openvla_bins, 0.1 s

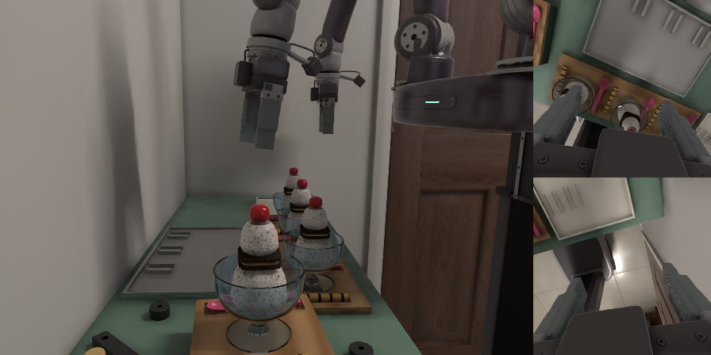R 168 -138 1075, -1 99 17, 5 -17 98, 94. L -18 -64 617, -14 98 15, -28 -18 94, 94. Base. Camera 272, 1 -98 -18

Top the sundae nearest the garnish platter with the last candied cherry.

128 128 128 128 128 128 255 121 128 110 130 129 123 255 128 128 128
